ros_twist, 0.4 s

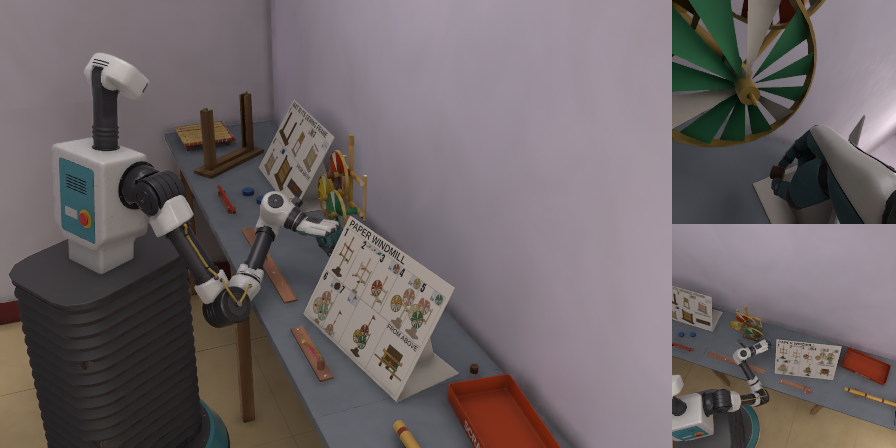R 389 -493 884, 7 -51 -86, 32 -80 50, 4, tips 15 34 124, 16 62 125, 7 45 63, -10 42 56, -22 42 51. Base. Camera -1038 -1530 1917, 71 52 -47, 60 -80 1

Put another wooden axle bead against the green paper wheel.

twist: {linear: {x: -0.008, y: 0.120, z: 0.048}, angular: {x: 0.16, y: -0.70, z: -0.52}}
gripper: {position: 0.000}
thumb: {thumb_x: 0.000, thumb_y: 0.000, thumb_z: 0.000}
index: {index_x: 0.000, index_y: 0.000, index_z: 0.000}
middle: {middle_x: 0.000, middle_y: 0.000, middle_z: 0.000}
ring: {ring_x: 0.000, ring_y: 0.000, ring_z: 0.000}
little: {little_x: 0.000, little_y: 0.000, little_z: 0.000}
cmd_vel: {linear: {x: 0.000, y: 0.000}, angular: {z: 0.000}}
